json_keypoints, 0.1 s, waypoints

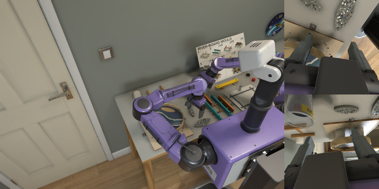R 527 -104 953, 3 63 -78, -100 -4 -7, 86. L 384 6 944, 0 1 -100, -98 -21 0, 83. Base. Camera -248 507 1842, 70 -21 -69, -37 -92 -10
{"right": {"points": [523.5, -178.9, 1046.0, 579.6, -101.4, 956.2, 473.7, -106.0, 948.9]}, "left": {"points": [383.8, 4.9, 1064.4, 333.8, -5.1, 944.2, 434.1, 16.8, 944.5]}, "base": [0.0, 0.0, 0.000]}

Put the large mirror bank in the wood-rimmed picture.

{"right": {"points": [552.7, -235.2, 1029.0, 617.6, -153.6, 948.1, 508.4, -144.2, 944.4]}, "left": {"points": [364.1, -41.8, 1043.7, 312.4, -45.1, 923.4, 417.4, -38.6, 924.1]}, "base": [0.2, 0.0, 0.000]}
